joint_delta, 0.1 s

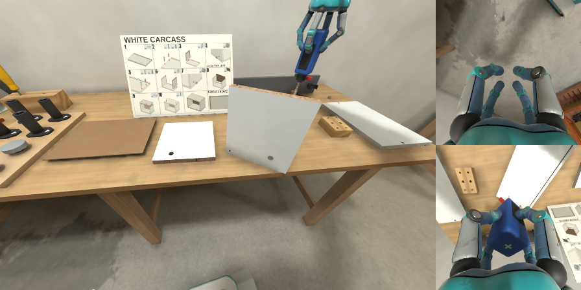R joints 65 56 -45 66 77 -101 -9, 559 -406 253, -1 1 -100, 88 48 0, 35, tips 0 -23 122, 24 0 122, 0 25 122, -24 0 122. L joints 45 123 -96 103 -63 43 -124, 169 672 160, -1 1 -100, -18 -98 -1, 26, tips 0 20 123, 20 0 123, 0 -20 123, -20 0 123. Torso joints 523. Base. Head -15 42. Camera 157 -22 323, 72 -19 -67, -26 -97 0

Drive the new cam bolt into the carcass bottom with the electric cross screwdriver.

R529465487411483508453485t500534474i453506455m499449449r548505450 L500500499500501499499500t500500500i500500500m500500500r499500500 B500500500 E501500
